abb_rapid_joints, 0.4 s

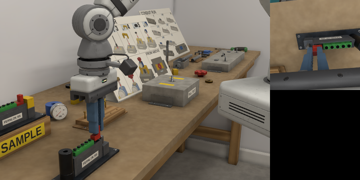R joints -89 46 85 0 49 54, 66 618 78, 0 0 -100, -58 82 0, 9. Torso joints 498. Camera -588 860 362, 85 -44 -28, -46 -89 0
MoveAbsJ [-89.5,46.3,85.0,-0.2,48.9,54.5], vmax, fine, tool0;
g_MoveTo 8.7;
Set_torso [497.9];

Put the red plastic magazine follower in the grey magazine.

MoveAbsJ [-89.7,47.5,84.2,-0.2,48.5,54.6], vmax, fine, tool0;
g_MoveTo 0.0;
